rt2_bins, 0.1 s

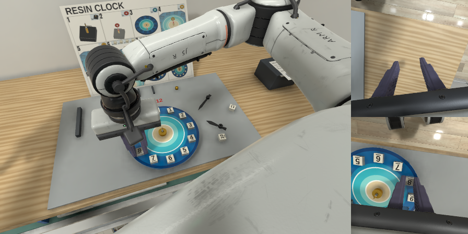R 367 -68 50, 0 0 -100, 27 96 0, 19. L 505 316 127, 1 0 -100, -5 100 0, 50. Base. Head -32 52. Camera 134 -40 469, 52 -33 -79, -53 -85 0

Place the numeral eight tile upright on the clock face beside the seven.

0 128 128 127 128 128 128 197 128 128 128 128 128 128 155 128 128 128 128 128
